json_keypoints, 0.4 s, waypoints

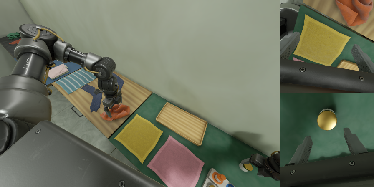R 464 -503 83, 6 -2 -100, -35 -93 0, 67. L 400 330 260, 0 0 -100, 100 0 0, 110. Base. Head 25 48. Camera 121 32 816, 61 28 -75, 42 -91 0
{"right": {"points": [457.3, -500.9, 202.9, 479.9, -462.6, 83.3, 449.1, -543.8, 83.0]}, "left": {"points": [399.7, 329.4, 380.0, 464.8, 329.7, 260.0, 334.8, 329.8, 259.9]}, "base": [0.0, 0.0, 0.000], "head": [0.429, 0.841]}

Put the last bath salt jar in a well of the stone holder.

{"right": {"points": [485.0, -515.2, 199.8, 500.7, -474.3, 80.0, 469.8, -555.5, 79.7]}, "left": {"points": [400.1, 329.6, 379.7, 465.1, 329.9, 259.7, 335.1, 329.9, 259.7]}, "base": [0.1, 0.0, 0.000]}
